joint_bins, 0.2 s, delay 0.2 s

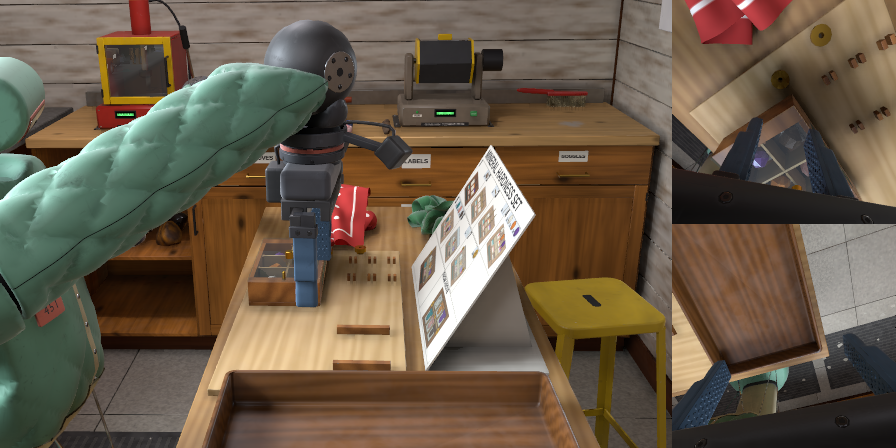R joints 130 62 -98 107 -63 110 -131, 631 -377 315, 0 0 -100, 0 -100 0, 110. L joints 141 74 -124 130 110 -93 98, 539 378 116, 0 -1 -100, 72 -70 1, 42. Torso joints 468. Camera 730 -1106 628, -10 94 -34, 99 10 -1

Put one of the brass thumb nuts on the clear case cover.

128 128 128 128 128 128 128 255 118 132 130 129 120 131 134 97 128
